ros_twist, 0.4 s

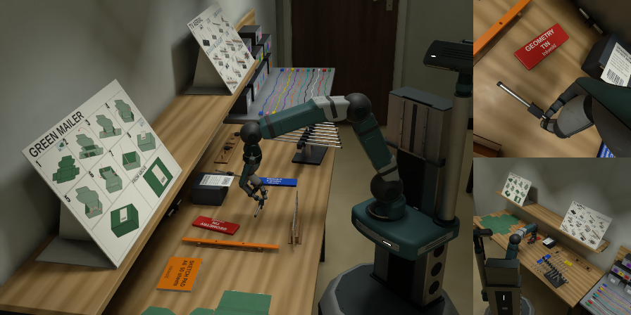R 483 -174 73, -35 48 -80, 48 -65 -60, 0, tips 15 37 124, 16 56 125, 7 44 67. Base. Camera 1338 1131 1025, -45 -77 -45, -84 53 -7

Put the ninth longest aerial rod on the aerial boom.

twist: {linear: {x: -0.068, y: -0.039, z: 0.038}, angular: {x: 0.01, y: 0.00, z: -0.19}}
gripper: {position: 0.000}
thumb: {thumb_x: 0.000, thumb_y: 0.000, thumb_z: 0.000}
index: {index_x: 0.000, index_y: 0.000, index_z: 0.000}
middle: {middle_x: 0.000, middle_y: 0.000, middle_z: -0.006}
cmd_vel: {linear: {x: 0.000, y: 0.000}, angular: {z: 0.000}}
